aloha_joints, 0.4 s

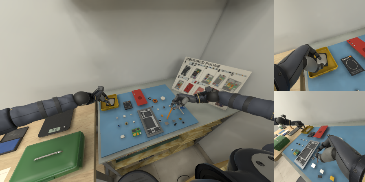R joints 62 88 -89 98 161 -50 -32, 418 -328 996, -27 80 -53, 95 30 -4, 0, tips 16 37 125, 16 56 127, 7 45 64, -10 42 57, -22 42 52. L joints 83 40 -101 99 46 -41 95, 608 76 958, 3 -47 -88, -100 -7 0, 6, tips 15 -32 125, 16 -62 126, 7 -44 74, -10 -40 66, -21 -39 59. Torso joints 742. Base. Camera 131 -20 1459, 71 -18 -68, -24 -97 0
[1.447, 0.703, -1.771, 1.731, 0.800, -0.710, 1.653, 0.06, 0.015, -0.032, 0.125, 0.016, -0.062, 0.126, 0.007, -0.044, 0.074, -0.010, -0.040, 0.066, -0.021, -0.039, 0.059, 1.089, 1.539, -1.549, 1.704, 2.817, -0.872, -0.555, 0.00, 0.016, 0.037, 0.125, 0.016, 0.056, 0.127, 0.007, 0.045, 0.064, -0.010, 0.042, 0.057, -0.022, 0.042, 0.052, 0.742, 0.000, 0.000, 0.000]

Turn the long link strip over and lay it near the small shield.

[1.447, 0.703, -1.771, 1.732, 0.799, -0.710, 1.653, 0.05, 0.015, -0.032, 0.125, 0.016, -0.061, 0.125, 0.007, -0.044, 0.075, -0.010, -0.040, 0.066, -0.021, -0.039, 0.059, 1.078, 1.515, -1.552, 1.657, 2.832, -0.890, -0.582, 0.00, 0.017, 0.046, 0.122, 0.018, 0.046, 0.123, 0.007, 0.044, 0.065, -0.011, 0.042, 0.057, -0.021, 0.041, 0.052, 0.742, 0.000, 0.000, 0.000]
